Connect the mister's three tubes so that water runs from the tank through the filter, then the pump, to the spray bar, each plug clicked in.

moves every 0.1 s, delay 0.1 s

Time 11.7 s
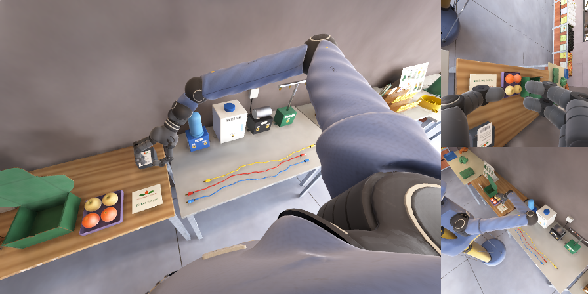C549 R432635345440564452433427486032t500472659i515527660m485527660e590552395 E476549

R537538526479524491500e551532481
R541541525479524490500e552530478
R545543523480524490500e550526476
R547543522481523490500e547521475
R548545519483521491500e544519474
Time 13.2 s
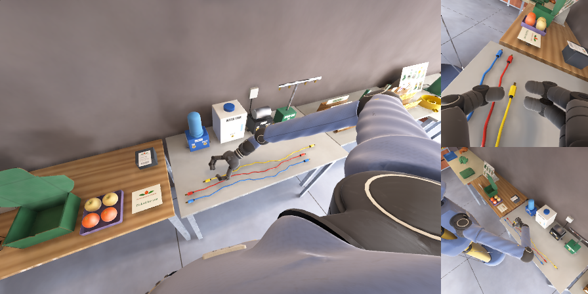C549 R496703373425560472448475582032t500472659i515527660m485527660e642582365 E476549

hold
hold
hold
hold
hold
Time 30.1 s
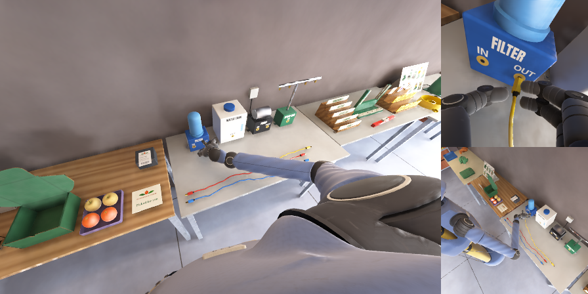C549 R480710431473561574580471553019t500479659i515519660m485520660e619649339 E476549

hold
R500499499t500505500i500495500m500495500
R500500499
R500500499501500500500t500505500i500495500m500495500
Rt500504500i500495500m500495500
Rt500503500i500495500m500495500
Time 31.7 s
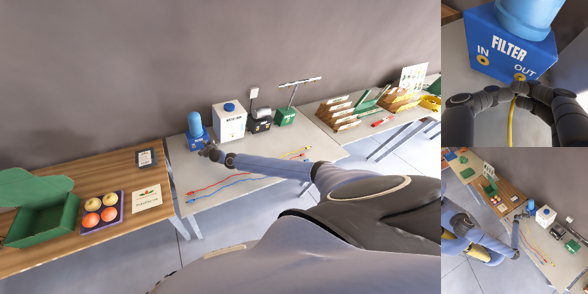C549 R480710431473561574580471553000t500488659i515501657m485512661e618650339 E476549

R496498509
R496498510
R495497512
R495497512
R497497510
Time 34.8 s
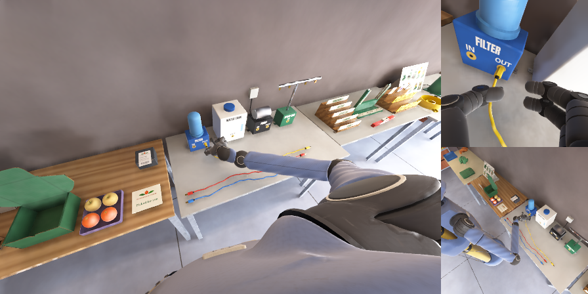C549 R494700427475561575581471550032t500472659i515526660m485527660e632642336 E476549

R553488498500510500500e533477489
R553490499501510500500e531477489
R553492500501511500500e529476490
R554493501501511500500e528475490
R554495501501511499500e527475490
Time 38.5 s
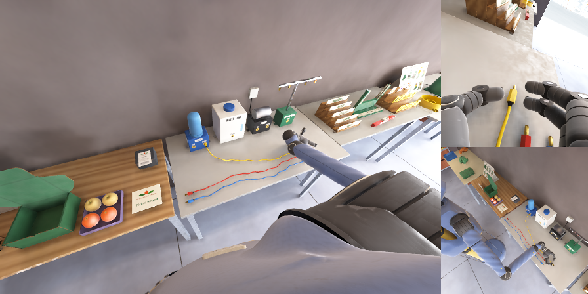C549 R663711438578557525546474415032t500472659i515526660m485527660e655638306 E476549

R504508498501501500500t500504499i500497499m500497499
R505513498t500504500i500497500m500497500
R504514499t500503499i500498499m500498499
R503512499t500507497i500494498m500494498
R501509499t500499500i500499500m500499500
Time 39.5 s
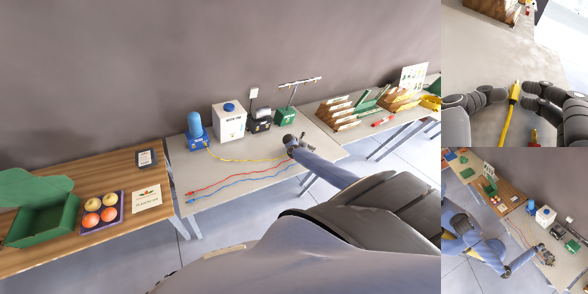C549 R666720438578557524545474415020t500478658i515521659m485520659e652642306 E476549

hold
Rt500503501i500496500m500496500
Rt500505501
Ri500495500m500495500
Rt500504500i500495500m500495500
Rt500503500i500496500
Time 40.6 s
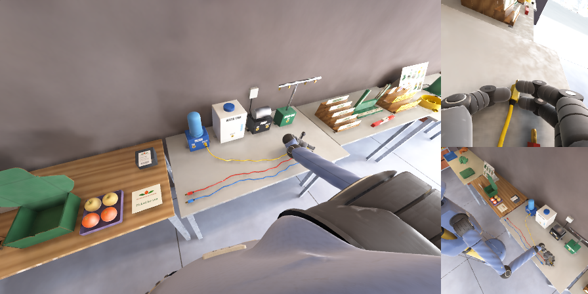C549 R666720438578557523545474414009t500483659i515511660m485517660e652643307 E476549

Rt500510495i500496496m500492497
Rt500515492i500492494m500487494
R499497500t500515491i500491494m500485493
R499491499t500515491i500493497m500484492
R497482499501499500500t500513493i500497500m500483492
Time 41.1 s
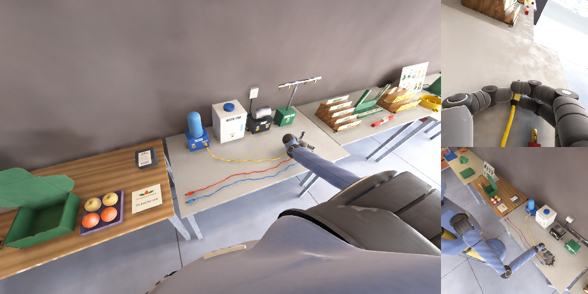C549 R666720438578557523545474414001t500486658i515501654m485518661e652642307 E476549

R492472500501497500500t500510495i500500502m500485493
R486467500500494500500t500506496i500503502m500488494
R476465502499489500500t500505497i500503502
R467465504499484500500t500507496i500501501m500487494
R462471504500481500500t500509494i500499499m500486493
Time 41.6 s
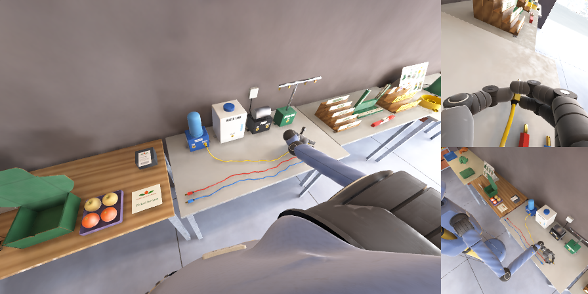C549 R660707439576558531553474419001t500486659i515502656m485518661e658637304 E476549

R461477504500481500500t500511493i500497498m500485492
R461484505500481500500t500512491i500496497m500483491
R461487506500481500500t500514490i500496497m500482490
R462491506500481500500i500496498m500481490
R463493506500481500500t500515490i500495498m500480489
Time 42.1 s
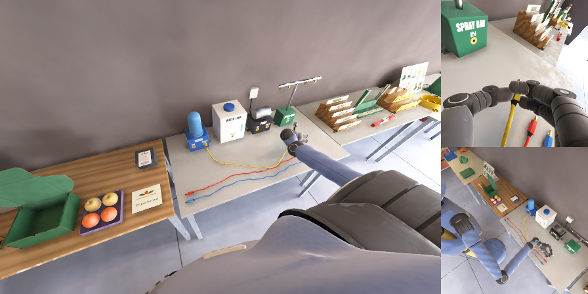C549 R642697442562558552575474439000t500487658i515501655m485518661e660638296 E476549

R464496505499481500500e488523476
R464497505500480500500e487522477
R466500506500480501500e487521478
R467502506500480501500
R469503507500481501500
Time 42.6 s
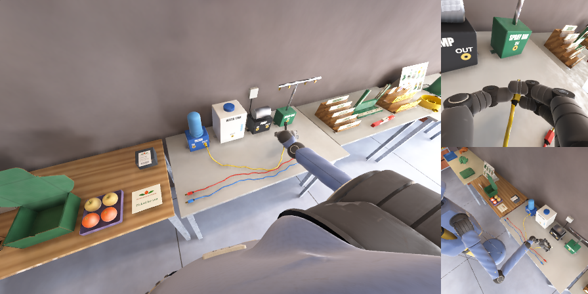C549 R620695447539559571592473472000t500487658i515499656m485518661e656647287 E476549

R469504507500480501500t500516490m500479488
R471505508499480501500e497504496
R472507508499480501500e501498502
R474508508499480501500e504495506
R475509508499480501500e505493509
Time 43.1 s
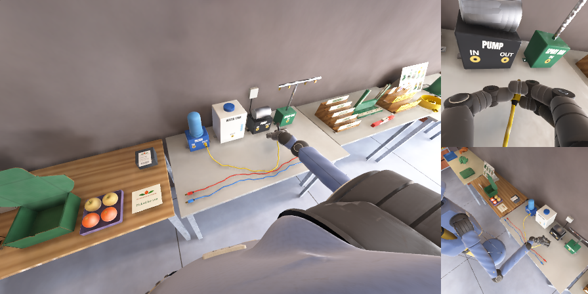C549 R604698452512560579596473505000t500487659i515499656m485518662e653650284 E476549

R476509509499480501500e505491513
R478510511499481501500e505489517
R480512512499481501500
R481513513499481501500
R484513513499485501500
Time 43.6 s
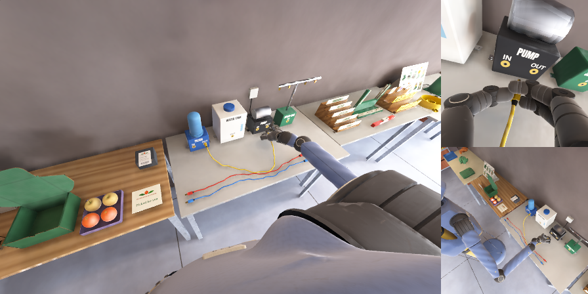C549 R590703458485561578589474538000t500487659i515499656m485518662e655646291 E476549

R487512514499490501500
R490509514
R493504513t500515491i500495497m500478488
R496501507
Rt500513492i500497498m500480489
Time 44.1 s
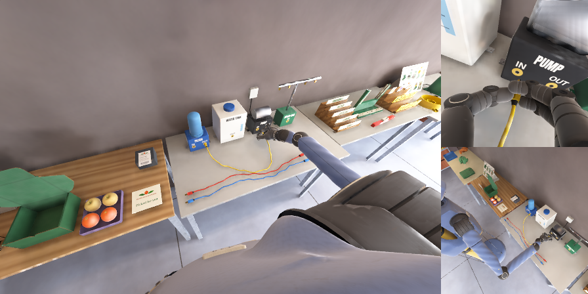C549 R584709466472562574582475552000t500487659i515499656m485518662e651646301 E476549

Rt500509495i500500499m500483491
Rt500507496i500502501m500485492
R499499499
R498499499
R496499500
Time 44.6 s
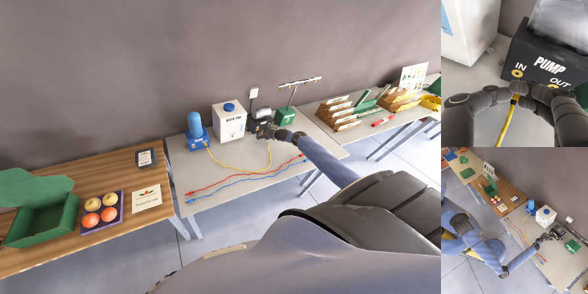C549 R583709467472562574582475552000t500486660i515501657m485517662e651646301 E476549

R494499501501500500500
R494499501
R495499501
R497498502
R497498503
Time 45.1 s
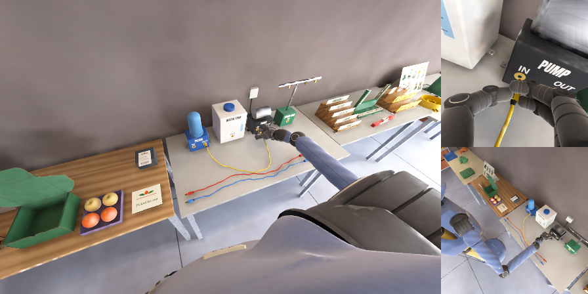C549 R581710468472561574582475551000t500486660i515501657m485517662e649648302 E476549

R497498504e498499506
R498498504e498499506
R499498504e498499504
R498498502
hold
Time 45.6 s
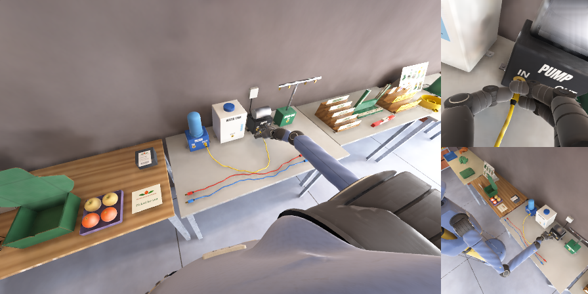C549 R580710470472561574582475551000t500486660i515501657m485517662e648648304 E476549

R499498501
R499498501
R499498501t500509494i500499499m500486493
R499498502t500511493i500498499m500485493
R498498503t500513492i500497498m500484492
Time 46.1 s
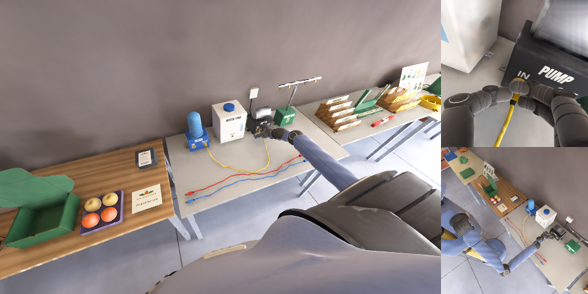C549 R580710471472561574582475551000t500486660i515501657m485517661e647648305 E476549

R498497503t500514491i500496498m500483491
Rt500516489i500495497m500481490
Rt500518488m500480490
Ri500495497
hold
R499498502
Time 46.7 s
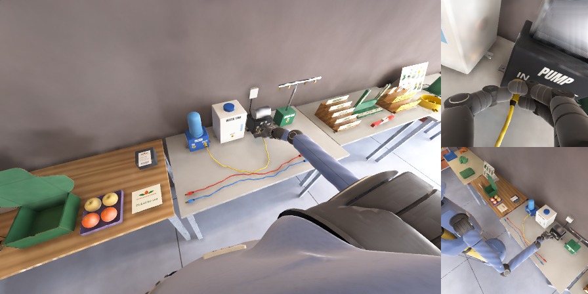C549 R579710471472561574582475551000t500486660i515499656m485517661e647648306 E476549

hold
R499498502
R499498501
R499498502
hold
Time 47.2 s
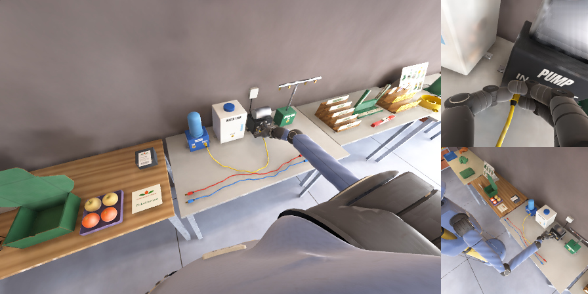C549 R579710472472561574582475551000t500486661i515499656m485517661e646648306 E476549

R499498503
hold
hold
hold
hold
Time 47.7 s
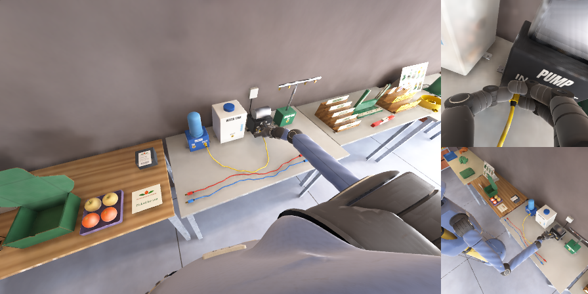C549 R579710473472561574582475551000t500486661i515499656m485516661e646648307 E476549

hold
R499498500t500511493i500497498m500488495
Rt500502499i500499500m500498500
R499498499t500499500i500501500m500501500
R499498498t500497500i500503500m500503500
R500498497501499500500t500496500i500504500m500505500
R501498495t500494500i500510501m500506500
R502498493t500494498i500516502m500506499
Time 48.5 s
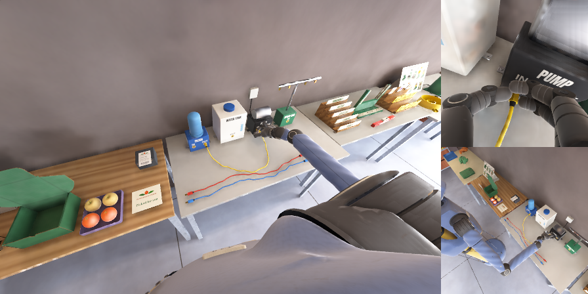C549 R580710472472561574582475552004t500483661i515501657m485519661e646648306 E476549

R502499491502499499500t500497498i500515502m500501499
R502499491502499498500i500510502m500498499
R502500492502499498500m500497500
Ri500502501
R500499498
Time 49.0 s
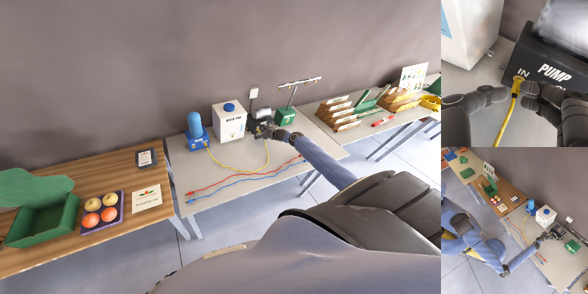C549 R581710469472560575580472552019t500478659i515518659m485521660e649648303 E476549

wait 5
R500497499
hold
hold
hold
R499499498t500505500i500496501m500495500
R499500498
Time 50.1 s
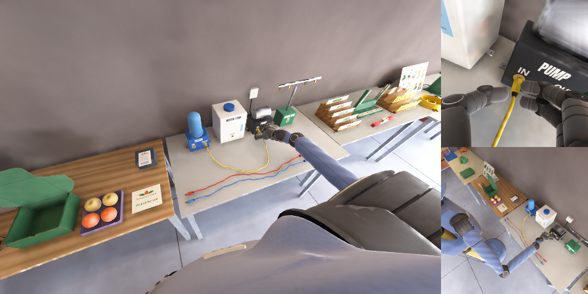C549 R581710469472559575580472552019t500478659i515519660m485520660e649648302 E476549

Rt500505500i500495500m500495500
R499498498t500504500i500494500m500495500
Rt500503500i500495500m500495500
Rt500503500i500495500m500495500
Rt500504500i500494500m500498500
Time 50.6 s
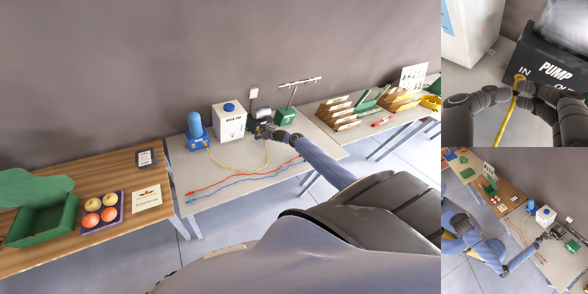C549 R581711468472559575580472552004t500485659i515512661m485513660e649648302 E476549

Rt500504500i500494500m500500499
R499499499t500505499i500494499
Rt500502498i500498498m500496498
R499498500t500506495i500496496m500491496
R499498502t500511492i500492495m500487494
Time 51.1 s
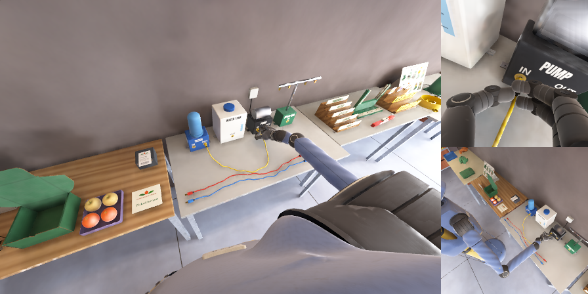C549 R581711468472559575580472552000t500489659i515504660m485513661e649648302 E476549

R498498503t500513491i500492495m500486493
R497497505t500513492
R496497507
R496497509501500500500m500486494
R496497510
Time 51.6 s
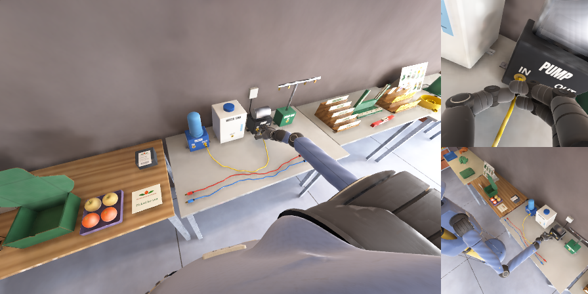C549 R580711469472560575580472552000t500489658i515501657m485513660e648648303 E476549

R496498511
R495502506t500507496i500495498m500493497
R495502506t500504499i500497500m500495500e496501507
R495502507t500502500i500498501m500497501
Rt500500502i500500502m500499502
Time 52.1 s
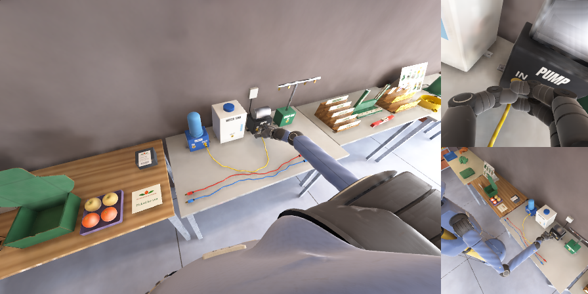C549 R580710472472560575580471552000t500494655i515502656m485506657e647648306 E476549

R494503507t500499502i500501502m500501502
R493503506
R494503503
R497503499
R499503493
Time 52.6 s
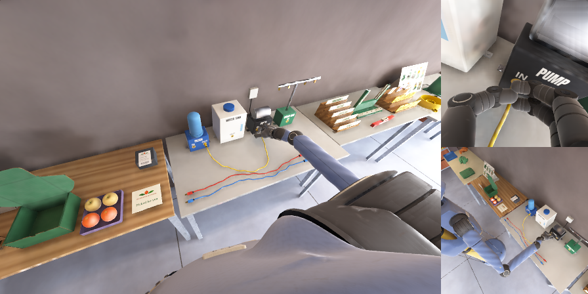C549 R580709472472559575580471552000t500494655i515504658m485507656e648647306 E476549

R500503490
R500502491m500498501
hold
hold
hold
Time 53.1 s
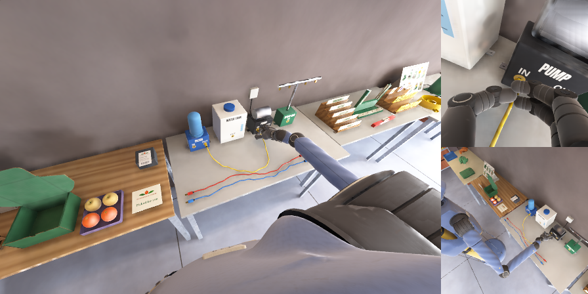C549 R581710469472559576580471552000t500492657i515504659m485510660e649647302 E476549

R499500498t500499500i500501500m500498498
R499500497t500494501i500507501m500503499
Rt500489502i500513501m500508500
R500499497t500488502i500513501m500510501
R500498499t500492501i500510501m500508501
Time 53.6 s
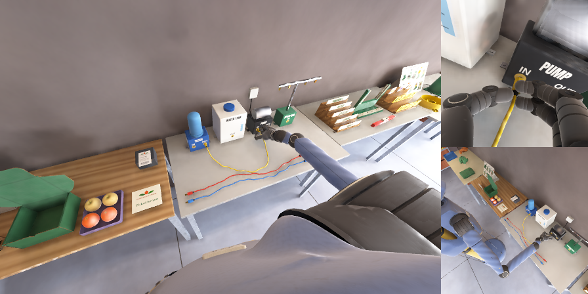C549 R581710468472559576580471552007t500484658i515512659m485514660e649648302 E476549

R500498501m500504500
R500499501
R500500499
hold
hold
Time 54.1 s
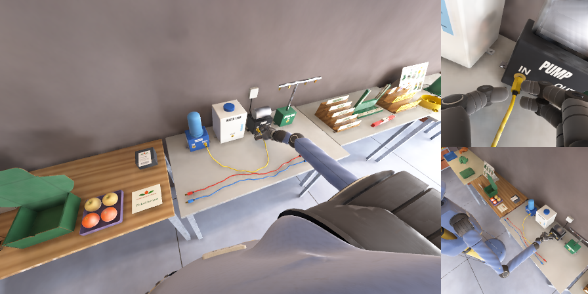C549 R581711468472559576580471552019t500478659i515520660m485520660e649648302 E476549

R500498499
hold
Rt500505500i500496500m500496500
R499498499t500506500i500495500m500495500
R498498499i500495500m500495500
Rt500504500i500495500m500495500
Rt500503500i500495500m500495500
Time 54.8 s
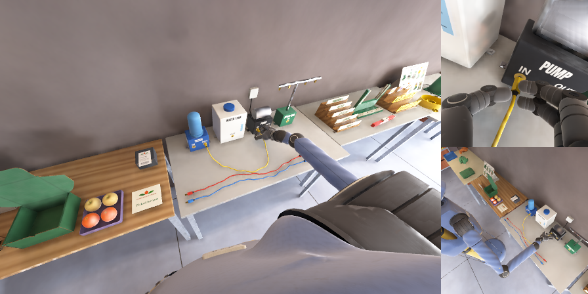C549 R581711468472559576580471552008t500484659i515515660m485515660e649648302 E476549

Rt500503500i500495500m500495500
Rt500504500i500495500m500495500
Rt500504500i500495500m500500499
R499499499t500500499i500495500m500501500
Rt500499499i500495500
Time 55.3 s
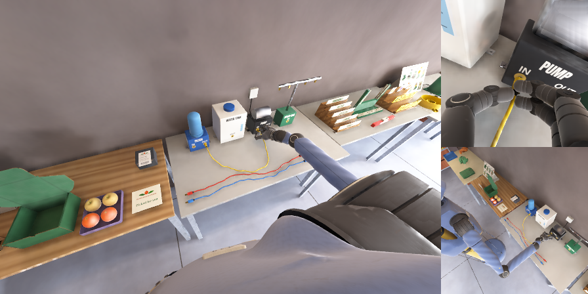C549 R581711468472559576580471552000t500488660i515507660m485512661e649648302 E476549

Rt500505497i500497498m500494498
R499498500t500510494i500495495m500491495
R499497501t500514492i500493494m500488494
R499497503
R498497506500500500500
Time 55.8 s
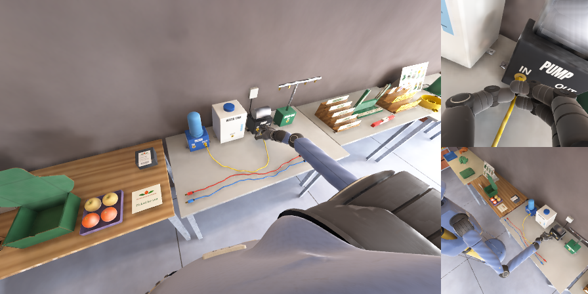C549 R581711469472559575580471552000t500489658i515501657m485512661e649648302 E476549

R497497508m500487493
R496496509
R496496510
R497497510
R498496510
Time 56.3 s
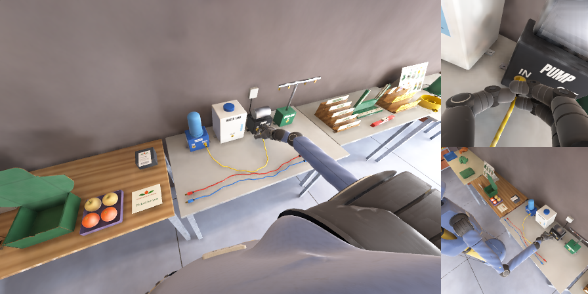C549 R580711471472560575580472553000t500490657i515501657m485511660e647648305 E476549

R497496511
R497496512e496498511
R497496512e496498511
R497496512
R496495512
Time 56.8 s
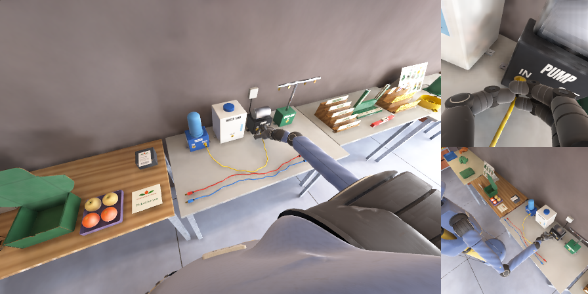C549 R579712471472560575580472553000t500490656i515500656m485511659e647648306 E476549

R497495508
R499495504
R502495498
R503495493
R503496493
Rt500509495i500497499m500490496
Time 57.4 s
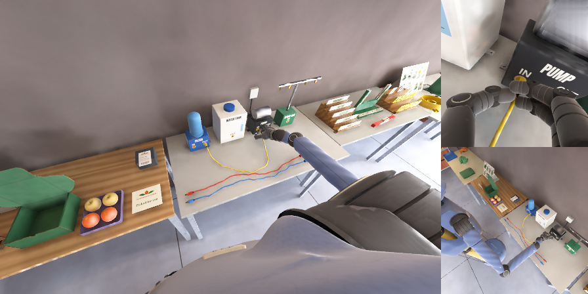C549 R580711469472560575580472553000t500491658i515501657m485511660e649648303 E476549

Rt500509494m500489495
Rt500511493i500495498m500488494
Ri500494497m500488493
R501498496t500504495i500501499m500494495
R501498495t500492499i500512501m500506498
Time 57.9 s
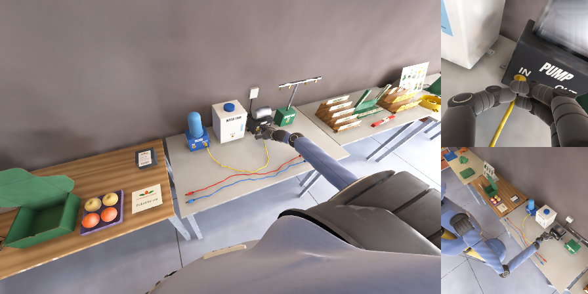C549 R581711469472559575580472553000t500491659i515502658m485511662e649648303 E476549

R501498495t500483500i500519502m500514499
R501498496t500481502i500516502m500517500
R500498497t500488501i500515501m500511500
R500497497t500495501
R499491493t500499500m500501500
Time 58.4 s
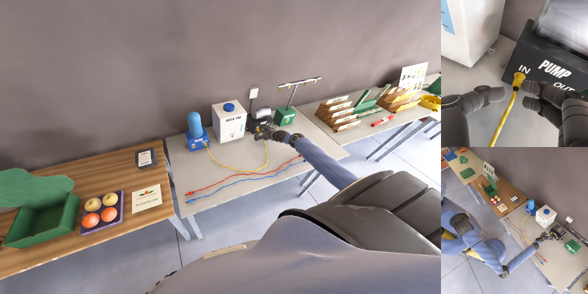C549 R581711468472559575580472552028t500473659i515521659m485526660e650647302 E476549

R498484488
R492478479500499500500
R485477471500498500500e515489488
R477478465500495500500
R471480461500492500500
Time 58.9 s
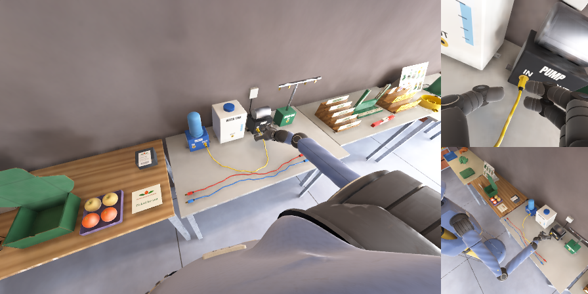C549 R578703459471560575580471553032t500472659i515526660m485527660e655644297 E476549

R468484460500490500500
R466487460500489500500e512490490
R465490460499489500500e511490492
R464492460499489500500e509492492
R464493460500489500500e507494493
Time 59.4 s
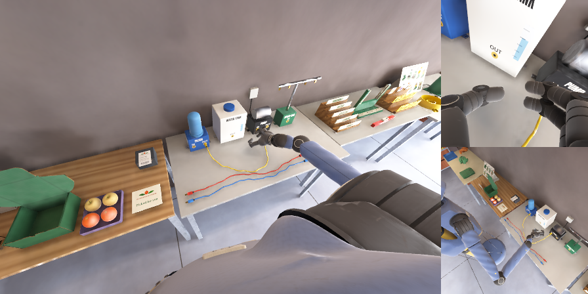C549 R561695439460560569570471566032t500472659i515526660m485527660e661639290 E476549

R464494460500488500500
R463495461499488501500
R462497461499488501500
R462498461500488501500
R463499461500488500500
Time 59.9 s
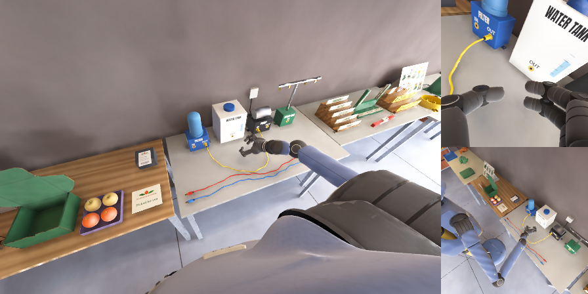C549 R542693419447560559555472578032t500472659i515526660m485527660e663638287 E476549

R463499462499487500500e501497505
R462499463499486500500e500498508
R462501463499486500500e497501507
R462502462499486501500e495504507
R462502463500486501500
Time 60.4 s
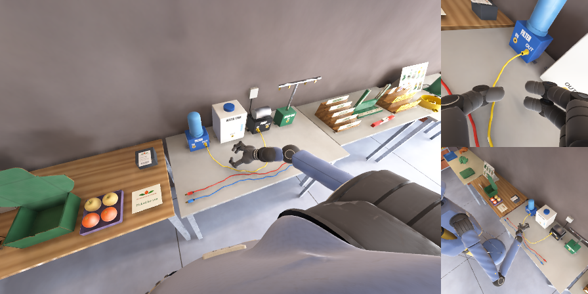C549 R522693398435561545536472589032t500472659i515526660m485527660e662639289 E476549

R462504463499485500500
R462504464499484500500
R462505464499483500500
R462506465499483500500
R462507466499482500500
